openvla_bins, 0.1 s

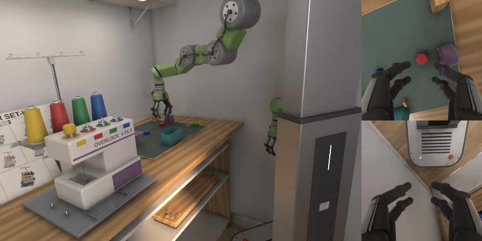R 516 168 1286, 7 96 27, -94 15 -29, 40, tips 18 -28 146, 18 28 147, -18 28 147, -18 -28 147. L -111 -33 1424, 7 96 27, 79 -22 57, 46, tips 18 31 146, 18 -31 147, -18 -31 146, -18 31 147. Base. Camera 1236, -7 -96 -27

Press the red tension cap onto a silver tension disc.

128 128 128 128 128 128 81 128 128 128 128 128 128 128 128 128 128 128 128 128 128 128 128 128 128 93 128 128 128 128 128 128 128 128 128 128 128 128 128 128 128
